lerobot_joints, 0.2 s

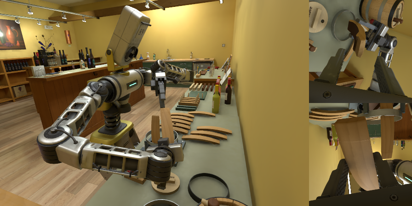R joints 50 72 -60 89 153 -84 -107, 384 -254 205, -17 94 -28, -96 -22 -16, 41. L joints 87 15 -69 128 61 -71 -41, 321 -127 330, 34 -72 -60, 25 -55 80, 50. Torso joints 419. Base. Camera 557 -791 554, -36 88 -31, 93 37 -5
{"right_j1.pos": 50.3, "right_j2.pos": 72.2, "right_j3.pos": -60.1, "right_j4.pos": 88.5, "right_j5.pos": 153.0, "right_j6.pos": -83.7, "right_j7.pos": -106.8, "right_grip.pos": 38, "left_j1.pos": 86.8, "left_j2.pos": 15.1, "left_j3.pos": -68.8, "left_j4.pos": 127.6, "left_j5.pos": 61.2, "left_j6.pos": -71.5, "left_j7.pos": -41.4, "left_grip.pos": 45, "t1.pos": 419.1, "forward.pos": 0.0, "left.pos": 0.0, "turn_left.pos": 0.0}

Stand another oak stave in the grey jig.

{"right_j1.pos": 49.1, "right_j2.pos": 72.3, "right_j3.pos": -60.0, "right_j4.pos": 88.5, "right_j5.pos": 154.4, "right_j6.pos": -84.7, "right_j7.pos": -108.1, "right_grip.pos": 29, "left_j1.pos": 86.9, "left_j2.pos": 15.1, "left_j3.pos": -68.8, "left_j4.pos": 127.6, "left_j5.pos": 61.2, "left_j6.pos": -71.5, "left_j7.pos": -41.3, "left_grip.pos": 45, "t1.pos": 419.1, "forward.pos": 0.0, "left.pos": 0.0, "turn_left.pos": 0.0}
